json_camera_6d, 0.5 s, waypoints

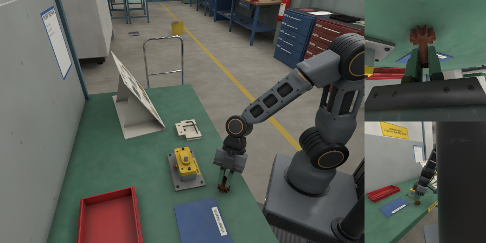R 141 196 723, -22 96 15, 90 26 -35, 14. Base. Camera 633, -1 -81 -59
{"arm": {"position": [0.141, 0.196, 0.723], "rotation": [0.381, -0.061, 0.923, 0.899, 0.260, -0.354], "gripper": 0.014}, "base": [0.000, 0.000, 0.000]}

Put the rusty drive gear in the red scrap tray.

{"arm": {"position": [0.141, 0.174, 0.706], "rotation": [0.380, -0.060, 0.923, 0.898, 0.261, -0.353], "gripper": 0.000}, "base": [0.000, 0.000, 0.000]}
